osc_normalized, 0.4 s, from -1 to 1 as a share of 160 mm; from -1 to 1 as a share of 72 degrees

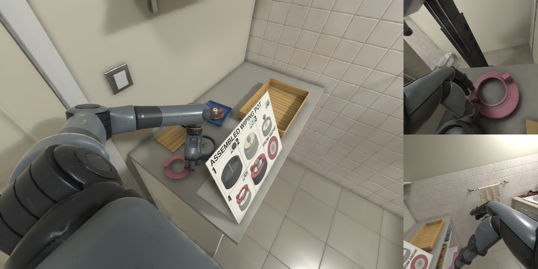R 485 -295 379, 45 65 -61, 88 -44 18, 96, tips 17 -13 122, 29 106 123, 6 107 125, -18 107 121. L 402 342 35, -6 7 -100, 75 67 0, 30, tips 17 -23 124, 26 -70 124, 6 -69 125, -13 -40 67. Base. Head 38 49. Camera 112 48 695, 51 40 -76, 61 -79 0

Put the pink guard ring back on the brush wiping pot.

[0.000, 0.000, 0.000, 0.000, 0.000, 0.000, -1.00, 0.000, 0.000, 0.000, 0.000, 0.000, 0.000, 0.000, 0.000, 0.000, 0.000, 0.000, 0.000, 0.001, -0.002, -0.030, 0.000, 0.000, 0.000, 0.62, 0.001, -0.015, -0.001, -0.002, -0.002, 0.006, 0.000, 0.011, 0.000, 0.000, -0.006, -0.001, 0.000, 0.000, 0.000, 0.000, 0.000]
